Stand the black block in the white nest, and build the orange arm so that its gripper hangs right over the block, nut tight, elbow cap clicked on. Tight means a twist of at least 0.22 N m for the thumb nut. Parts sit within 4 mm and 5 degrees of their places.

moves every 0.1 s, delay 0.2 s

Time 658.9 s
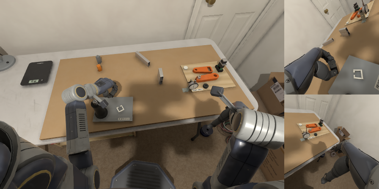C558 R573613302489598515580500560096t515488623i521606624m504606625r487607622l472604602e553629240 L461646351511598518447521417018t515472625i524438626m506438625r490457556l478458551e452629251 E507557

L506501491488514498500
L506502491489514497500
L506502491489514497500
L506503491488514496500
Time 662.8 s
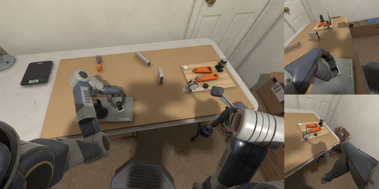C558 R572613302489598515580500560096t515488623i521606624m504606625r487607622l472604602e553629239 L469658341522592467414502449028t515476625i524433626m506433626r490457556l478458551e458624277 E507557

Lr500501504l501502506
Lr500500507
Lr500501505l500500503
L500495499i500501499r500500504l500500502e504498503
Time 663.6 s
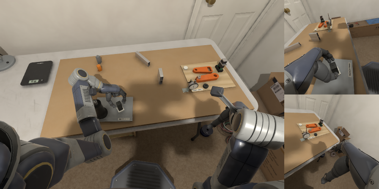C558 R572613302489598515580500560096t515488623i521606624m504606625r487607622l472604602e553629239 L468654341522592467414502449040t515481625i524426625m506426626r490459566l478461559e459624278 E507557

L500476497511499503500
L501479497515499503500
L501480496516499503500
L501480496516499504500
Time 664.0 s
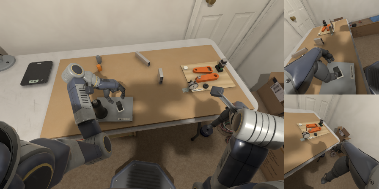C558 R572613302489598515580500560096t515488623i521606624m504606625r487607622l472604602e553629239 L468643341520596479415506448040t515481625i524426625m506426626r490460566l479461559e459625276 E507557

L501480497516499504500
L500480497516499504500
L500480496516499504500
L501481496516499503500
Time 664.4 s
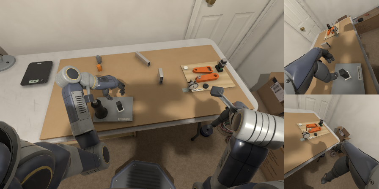C558 R572613302489598515580500560096t515488623i521606624m504606625r487607622l472604602e553629239 L468634341514599504415514449040t515481625i524426625m506426626r490460566l479461559e458627269 E507557

L501482497515499503500
L500485497512499503500
L500490498508500502500
L501494499505500501500
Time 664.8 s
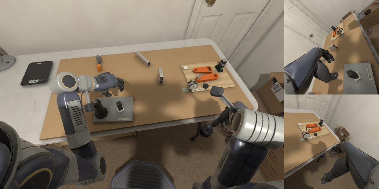C558 R573613302489598515580500560096t515488623i521606624m504606625r487607622l472604602e553629239 L468626341508596527415521452040t515481625i524426625m506426626r490460566l479461559e456628261 E507557

hold
hold
hold
B501499503
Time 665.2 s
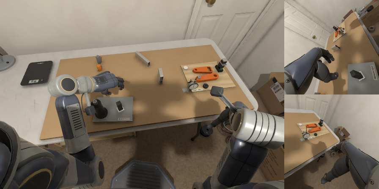C558 R573613302489598515580500560096t515488623i521606624m504606625r487607622l472604602e553629239 L469624341507594533415523453040t515481625i524426625m506426626r490460566l479461559e455629258 E507557

B506496512
B513491525
B519487539
L502500502500500500500 B525483551
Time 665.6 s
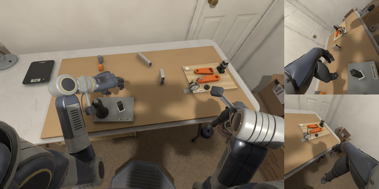C557 R573613302489598515580500560096t515488623i521606624m504606625r487607622l472604602e553629239 L469624341507594533415523453040t515481625i524426625m506426626r490460566l479461559e455629259 E507557

L501500501 B530480560
B534478567
B536477572
B536477573
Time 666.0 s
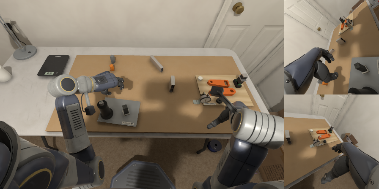C558 R572613302489598515580500560096t515488623i521606624m504606625r487607622l472604602e553629240 L468624341507594533415523453040t515481625i524426625m506426626r490460566l479461559e455629258 E507557

B535478570
B533479565
B529481558
B523484548
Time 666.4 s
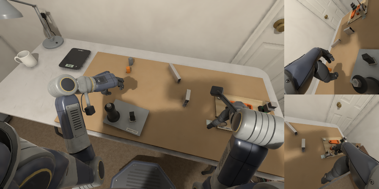C558 R572613302489598515580500560096t515488623i521606624m504606625r487607622l472604602e551629236 L468624341507594533415523453040t515481625i524426625m506426626r490460566l479461559e454629257 E507557

B517488536
B510493522
hold
hold
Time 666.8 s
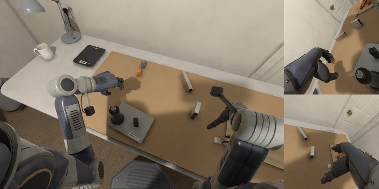C558 R572613301489598515580500560096t515488623i521606624m504606625r487607622l472604602e552629238 L468624340507594533415523453040t515481625i524426625m506426626r490460566l479461559e454629257 E507557

hold
hold
R501500501
L501500500
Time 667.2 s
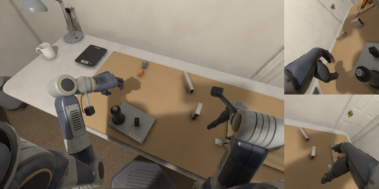C558 R573613302489598515580500560096t515488623i521606624m504606625r487607622l472604602e553629240 L469624341507594533415523453040t515481625i524426625m506426626r490460566l479461559e455629258 E507557

hold
hold
hold
E490502
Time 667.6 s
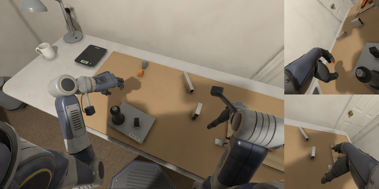C558 R573613302489598515580500560096t515488623i521606624m504606625r487607622l472604602e553629239 L469624341507594533415523453040t515481625i524426625m506426626r490460566l479461559e455629257 E507557

E464507
E431512
E404517
E393519
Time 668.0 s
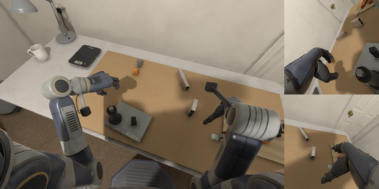C559 R567613308488598514575500566096t515488623i521606624m504606625r487607622l472604602e552629244 L460624338504594533419523446040t515481625i524426625m506426626r490460566l479461559e453629254 E503558

E402518
E430513
hold
hold
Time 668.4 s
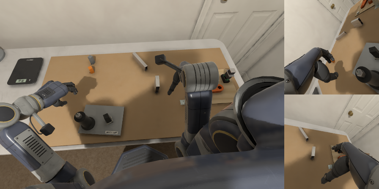C563 R529611330483598507540500592096t515488623i521606624m504606625r487607622l472604602e543628266 L420623313490594532449523417040t515481625i524426625m506426626r490460566l479461559e449627234 E478562

hold
hold
hold
hold
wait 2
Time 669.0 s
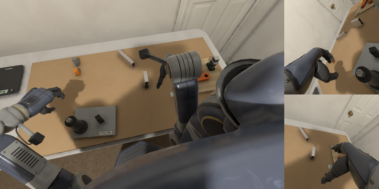C564 R521611333482598506532500595096t515488623i521606624m504606625r487607622l472604602e540628270 L413622306487594531457523413040t515481625i524426625m506426626r490460566l479461559e449627229 E473563

Ri501500500r500489501l500498501
Ri502500500m501500500r500458494l502476507
Rm502500500r502436467l506446496
Ri502500500r503448447l507438468
Rr502475453l504461454
Rl502487462
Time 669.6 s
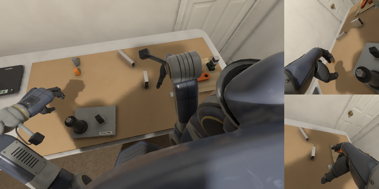C564 R521611333482598506532500595096t515488623i523605624m506606625r489543592l477551599e540628270 L413622306487594531457523413040t515481625i524426625m506426626r490460566l479461559e449627229 E473563

Rr500500493l500501483
Rt500501500i500499500m500499500r500500497l501500495
R505500501501502500500 L497499498501498500500
R512501504503504500500i500498501l501500499 L491499495502494499500
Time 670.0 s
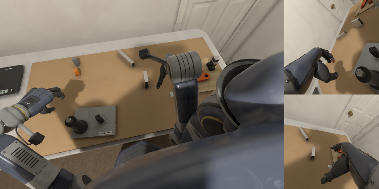C564 R521611333482598506532500595096t515488623i524605624m506606625r490540568l478539561e540628270 L413622306487594531457523413040t515481625i524426625m506426626r490460566l479461559e449627229 E473563

R517501506504508499500t500502501m500497500l500500499 L484498492503490499500
R518501507505512499500t500503501i500497501m500499500 L477497489504486499500
R517501507506515499500t500505501 L472498487504484499500
R517501507507517499500t500510502i500497501m500498501r500501499l500500499 L471498487504483498500
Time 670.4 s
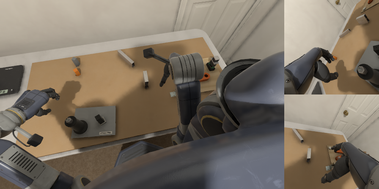C564 R526611336484598512540496591096t515489623i524604625m506604625r490540566l479539560e542627268 L408622304485593533467526409040t515481625i524426625m506426626r490460566l479461559e450627227 E473563

R517501507507517499500t500503500i500498500m500496500r500501500 L471497487505482498500
R518502506507516499500t500507502i500496501r500500499 L471497487505482499500
R518502506508516500500t500517501i499491501m500491500r500500498l501501498 L471497487505483499500
R517502507508516500500t500501500i500499500m500499500r500500501l501500500 L471497487505483498500
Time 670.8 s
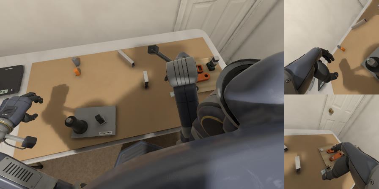C564 R534612340490596525561487578088t515497625i524599626m506601626r490540566l478539559e546627263 L395621298479592534492533406040t515481625i524426625m506426626r490460566l479461559e451627223 E473563

R517503507507516500500t500509500i500497500m500495500r500500499l501500499 L470497487505482498500
R518503507507516500500t500492498i501502499r500500501l500499502 L470497488505482499500
R519503508507517501500t500496499i500500499m501496500r500500501l500500501 L471497488505482499500
R519504508506517502500t500495499i500499499m501497500 L471497487505482499500
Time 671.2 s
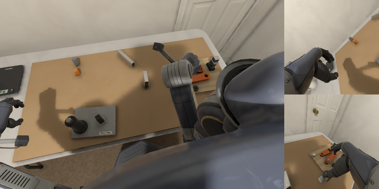C564 R542613343497593537578479559075t515505626i523595627m506596625r490540565l479539558e549626260 L381620293472590534518540410040t515481625i524426625m506426626r490460566l479461559e452627221 E473563

R519504508505517503500t500500499i500498499m500497500 L471497487505482499500
R519504508504517504500t500502500i500496500m500497500 L471497487505482499500
R520505508503517504500t500503500i500495500m500497500 L471497487505483498500
R520506509502517504500t500508501i500495501m500495500r500500499l500500499 L471497488505483498500
